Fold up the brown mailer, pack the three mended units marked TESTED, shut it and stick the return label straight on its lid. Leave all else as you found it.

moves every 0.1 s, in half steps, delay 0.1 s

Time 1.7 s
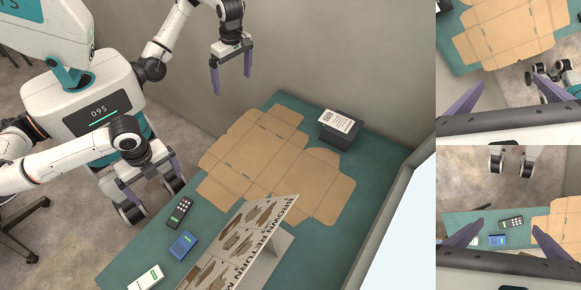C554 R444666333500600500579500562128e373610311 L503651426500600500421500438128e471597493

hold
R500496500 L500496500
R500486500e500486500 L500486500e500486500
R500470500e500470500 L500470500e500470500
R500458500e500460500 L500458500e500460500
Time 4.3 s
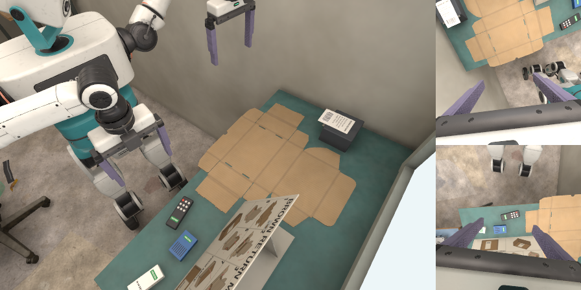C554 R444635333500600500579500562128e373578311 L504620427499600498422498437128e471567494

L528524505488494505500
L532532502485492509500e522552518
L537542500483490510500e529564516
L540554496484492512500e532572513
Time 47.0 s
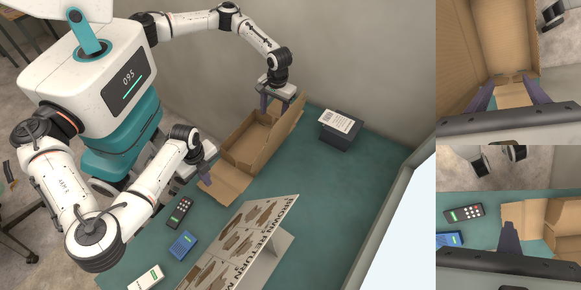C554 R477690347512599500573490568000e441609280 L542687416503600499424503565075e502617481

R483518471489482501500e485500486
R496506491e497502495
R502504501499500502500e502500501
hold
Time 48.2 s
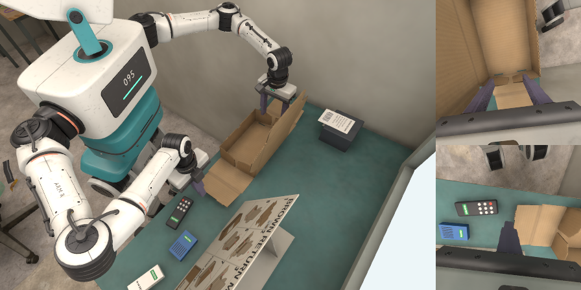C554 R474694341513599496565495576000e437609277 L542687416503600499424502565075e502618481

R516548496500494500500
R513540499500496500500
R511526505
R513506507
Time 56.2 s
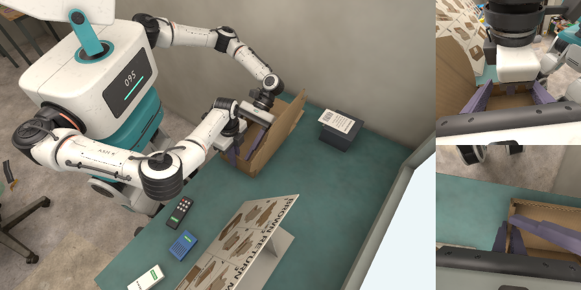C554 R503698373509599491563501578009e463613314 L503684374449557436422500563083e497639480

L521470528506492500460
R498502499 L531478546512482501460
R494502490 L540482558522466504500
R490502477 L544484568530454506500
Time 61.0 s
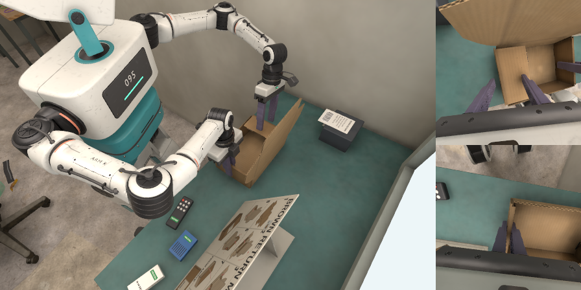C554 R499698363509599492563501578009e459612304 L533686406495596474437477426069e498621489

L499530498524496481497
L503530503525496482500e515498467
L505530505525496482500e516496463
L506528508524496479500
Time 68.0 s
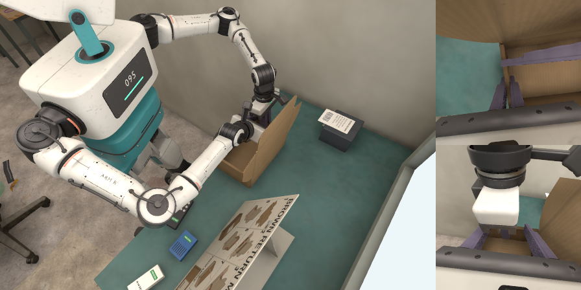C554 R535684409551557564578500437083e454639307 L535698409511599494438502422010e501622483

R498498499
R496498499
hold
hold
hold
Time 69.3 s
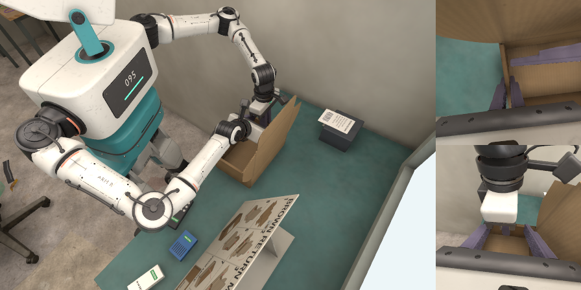C554 R530678402549564560578500437083e453632299 L535699409511599493438501422030e500623483

R428484411470502529500
R424494403472504526500e478442451 L500492500
R424502397477506523500 L498460499
R422506395482506520500 L494426498500502500540
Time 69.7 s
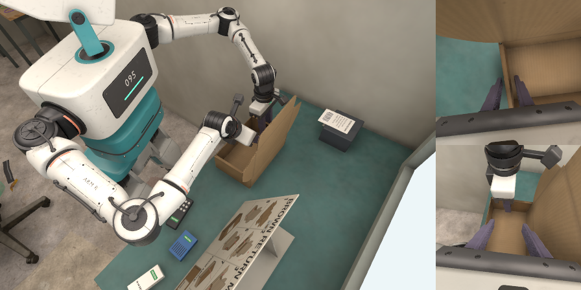C554 R516675385538581545576500436072e450622291 L535698409511599493438501422032e500622483

R420506394485506519500 L477416484500510500500
R422506395485506519500 L458428464498522499500
R422508395483506518500 L433458439494534500500e510486478
R422508395483506518500 L416484420492544500500e514498462
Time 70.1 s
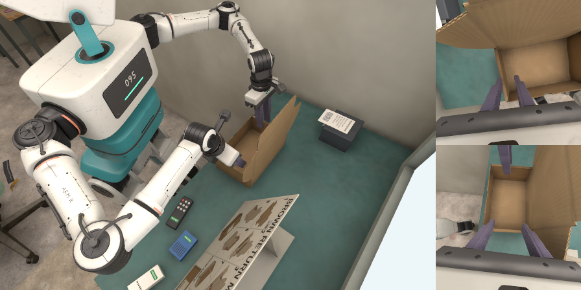C554 R500676362528590533573502432072e438617278 L530682405511599491431501427042e501617483

R422506395485506519500 L404498408492550500500e518504449
R422508395485508519500 L400502407492550500500e518508441
R422506395483506518500 L401502406490550499500e516510432
R420506394485506519500 L402502408490552499500e514510425
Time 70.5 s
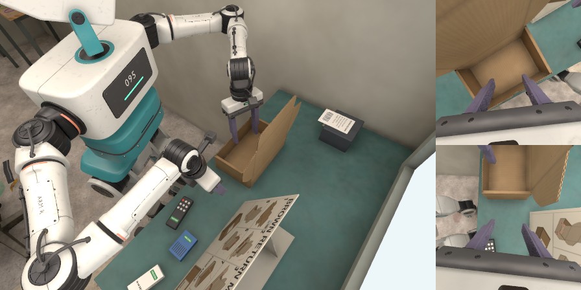C554 R483677338518596521569502427072e422613268 L510680386507598482410498456072e505617473

R422506395485508519500 L402502408490552499500
R422506395483508518500 L402502408492550500500
R422506395483506518500 L400502407491550502500
R422506395485506517500 L402502408489550501500
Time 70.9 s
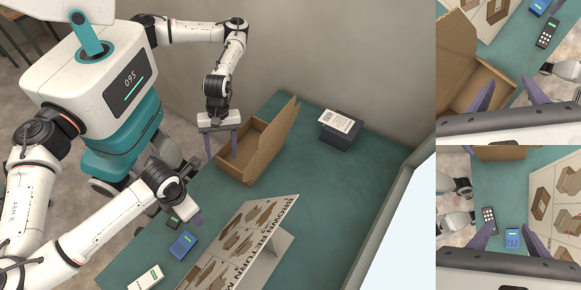C554 R467678315507599508564502424072e404611262 L489680365499597475400497494072e508620455

R422506395485506517500 L402502408490550499500
R423506399485506519500 L404500408490550499500
R433506410485506517500 L414500419492544500500e476500411
R449504428489506511500 L432500437492536500500
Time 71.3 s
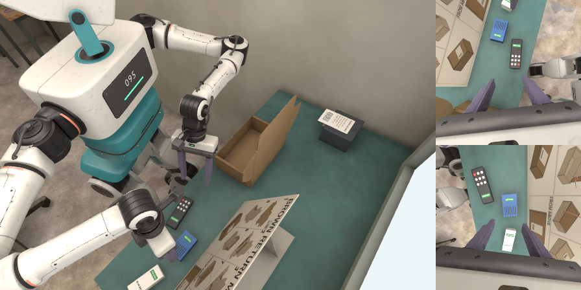C554 R450679292495600497561501421072e386610260 L467680344488595471406498533072e505623432

R471502459492504506500 L464500464494520500500
R491500487 L489500489
R500500500
hold
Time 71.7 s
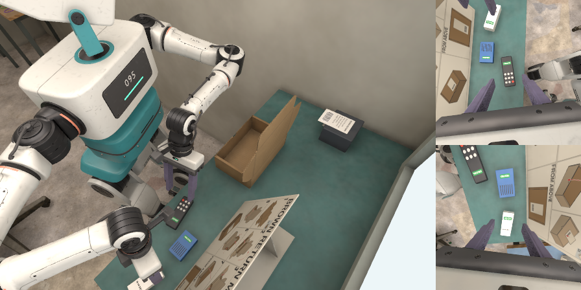C554 R443680282489599492558500419072e380610261 L458680335483594470413500548072e502623423

R498504499500500500496 L501506498500500500496
R489520493 L496530491
R477538484 L490556483
R470552480 L486572476
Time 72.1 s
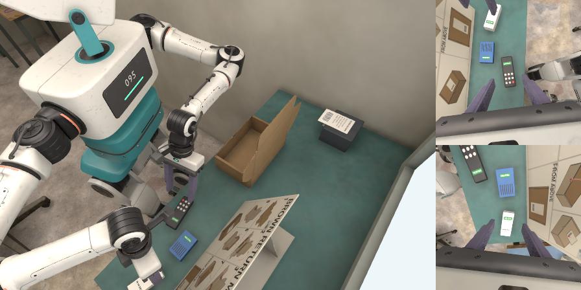C554 R442682282489599492558500419072e379611261 L458683334483594470413500548072e501624422

R468560479500498500500 L486578474
R474564483 L487568478
R481560487 L490552483498500499460
R487552493 L496528491500500500460
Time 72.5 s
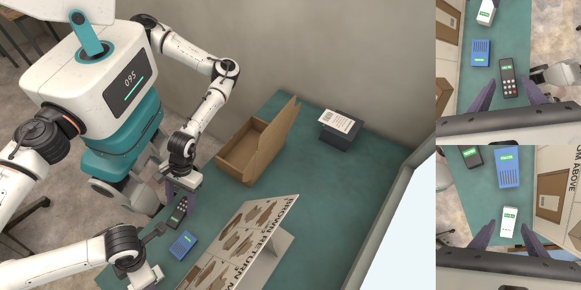C554 R436694277489599492559500419068e373612262 L454699329483594470413499549068e497633418

R495540497 L499510498500500500460
R499522498 L501504502501500498490
L501504502501500498490
R500500500 L501504502500500500490
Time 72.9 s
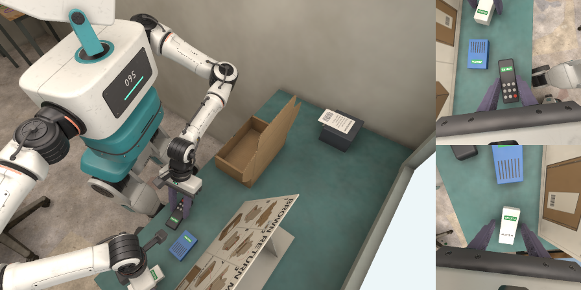C554 R434703276489599492559500419068e373613262 L454702328483594470413500549041e496635417

R500500500500500500460
R500500500500500500460
R500500500500500500460
hold
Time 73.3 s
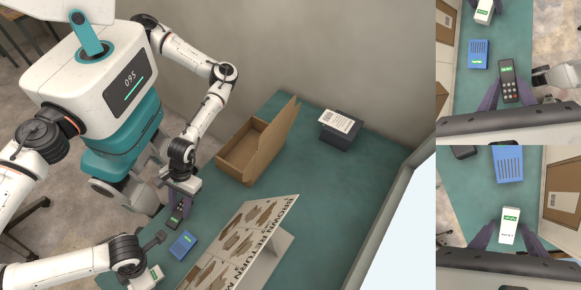C554 R434703276489599492559500419060e373613262 L454702328483594470413500549041e496635417

R500500500500500500460
R500500500500500500490
R500500500500500500490
R500500500500500500490
hold
L501494502
L501476502
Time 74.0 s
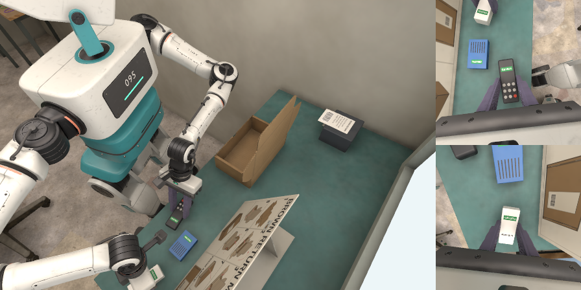C554 R434703276489599492559500419039e372613262 L454702328483594470413500549041e496635417

R500490500 L500440500
R500472500 L500418500e511450490
R500440500 L500442500e506462491
R502418501 L500478500502500501500e501488496
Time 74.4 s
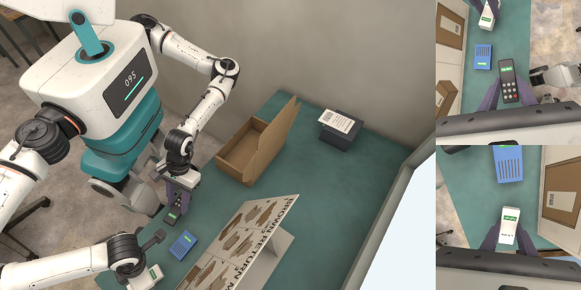C554 R434699276489599492559500419039e370612263 L454689328483594469413500549041e498627416

R500442500
hold
hold
hold
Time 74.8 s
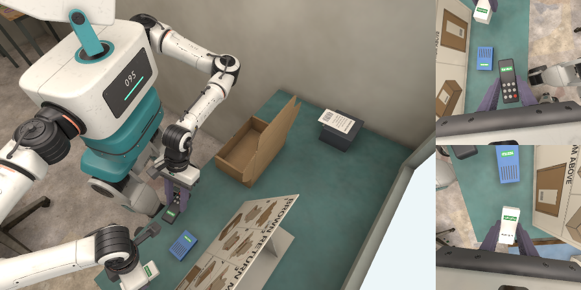C554 R434689276489599491559499419039e369611263 L454688328483594470413500549041e498627416

hold
hold
L507472506500496500500
L516444517500490500500
L538446537500480500500
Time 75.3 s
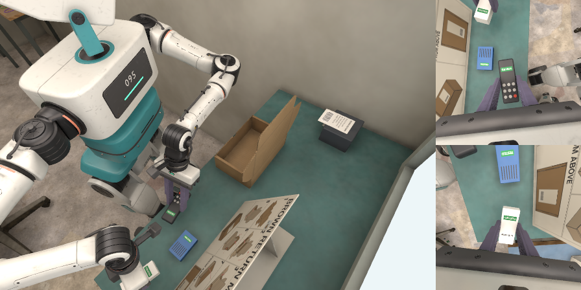C554 R434689276489599492559500419039e369611263 L455686328483594470412500547041e498626416

L562462556500468500500
L582480573500458500500
L593492585500452500500
L595500587502450501500
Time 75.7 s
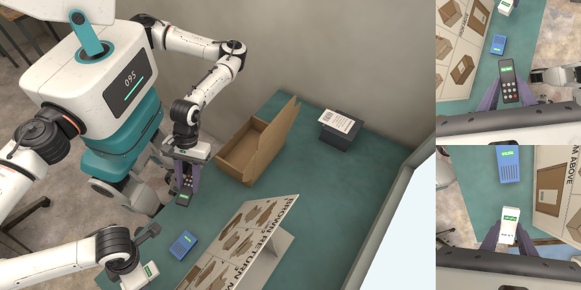C554 R434689276489599492559500419039e369611263 L470677343493594466402500521041e506622437

L595500587502448501500e514490603
L595500587502448501500
L597498588502450501500
L595500587502450501500
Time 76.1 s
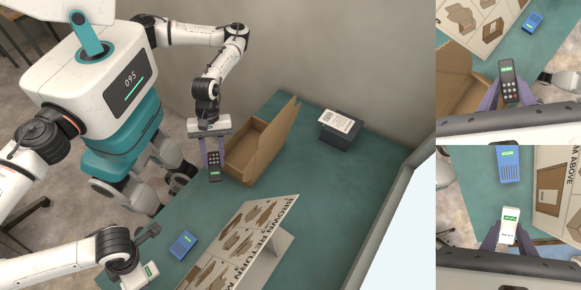C554 R434689276489599492559500419039e369611263 L491677362506594466402499482041e507621460

L595500587501448498500
L595498585501448498500
L595500585502450501500e481488573
L592506582502452501500e479490563
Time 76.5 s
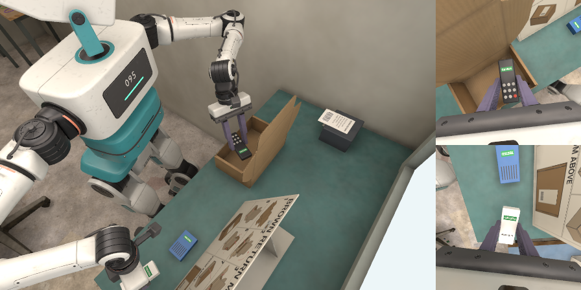C554 R434689276489599492559500419039e369611263 L509677379517594470414500450041e504620474

R502494501 L585516576501456498500e478500550
R506468508500498500500 L566544555501466498500e484516529
R514442518500492500500 L546572531500478500500e490526514
R534444542500478500500 L524588511e494532500
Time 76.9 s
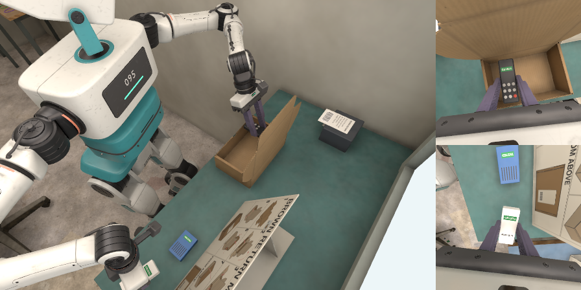C554 R435684277490599491560499420039e370610263 L528684396526594478436500423041e499622486

R556462569499466502500e583492483 L511586499501498498500e498518499
R572482589499456502500e616492485 L503568497e498526493
R581494602502450501500e634496494 L501544496500500500513e495530497
R583500607502450501500e643500509 L499522498
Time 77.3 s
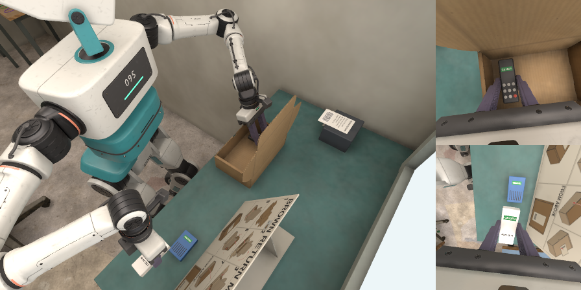C554 R445677291491599489577500436039e387609260 L531699397527594479438500422041e499626485

R585500607502450499500e641500523 L500506500
R585500607501448498500e639500539
R583500607501448498500e633496554 L500498500
R583500607502448499500 L498482501
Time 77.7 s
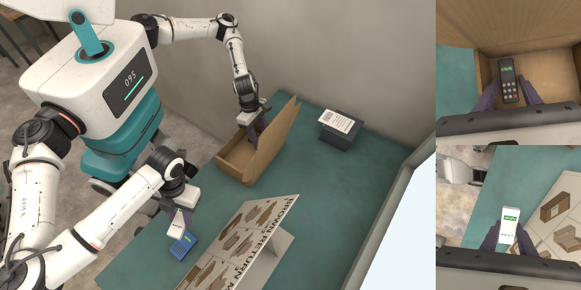C554 R464677314495599486596500471039e419609266 L530702397527594479438500422054e498629484

R585500607502448499500 L498460501
R585500607502448499500 L495430505
R585498607502448499500 L494408509500504500490
R585498607501448498500 L506410516504514501500
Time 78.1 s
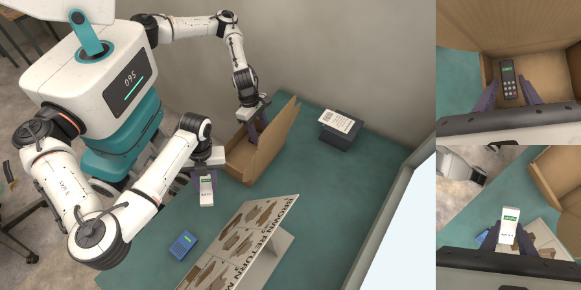C554 R482677338500599486599501510039e444609283 L530693397527594479438500422054e499625486

R586500605501448496500 L525426523508526502500
R588500606503448497500 L551454532510542501500
R586500605502448499500 L572480540514556502500
R586504604501450498500 L582494542516564502500e506484491
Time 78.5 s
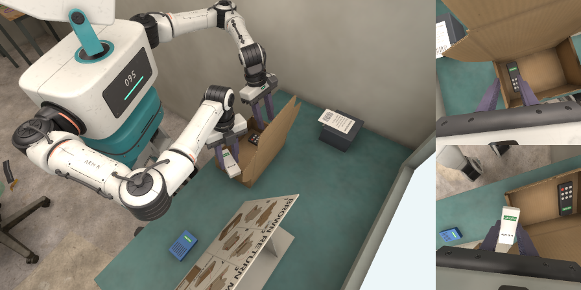C554 R500677362506599488588501548039e460609305 L535677403522595479424503436044e498618489

R582512596501454498500 L584496541516568502500e515484473
R566538571502464499500 L584492541516568500500e518488463
R549568542503474497500 L579484539517568498500e523484450
R529590514 L567464530517568498500e523476444
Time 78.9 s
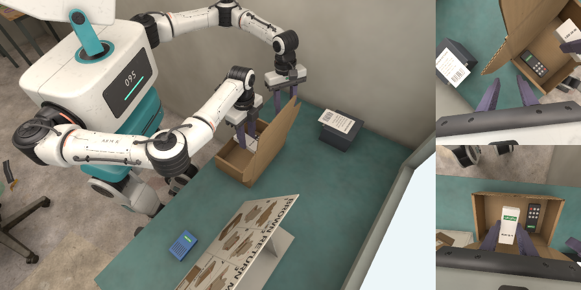C554 R517683384509599491565501576039e467613331 L556675413508598483401506487044e502614481

R515594498501496498500 L555442521517566498500e523466436
R506576493 L542424515519566499500e521454427
R503550497501500498513 L535416509519566499500e514446425
R501526498 L529422508515558500500
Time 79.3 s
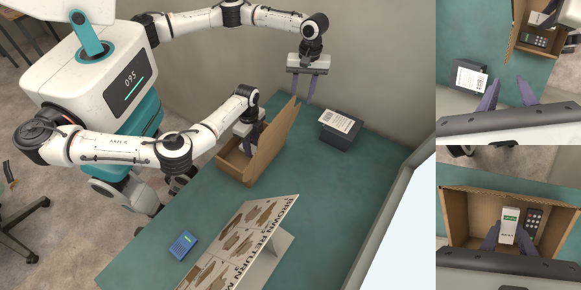C554 R520699385510599491562500578039e466621333 L566664418502600491405504532044e506608470

L523438506513546499500
R501502498 L514466504509526498500
R501498498 L506490502504510499500
R500482500
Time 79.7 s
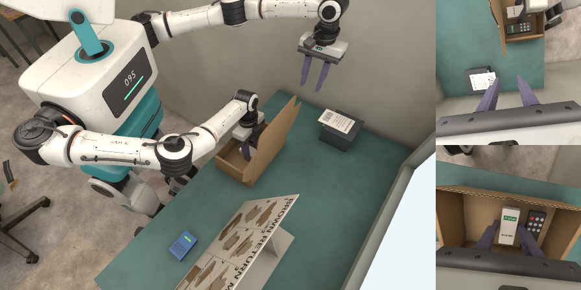C554 R520703385511599492562500578052e466622333 L571651419500600500422500562044e508599456

R498460501
R495430505
R489410503500504500532
R476410488500512500500
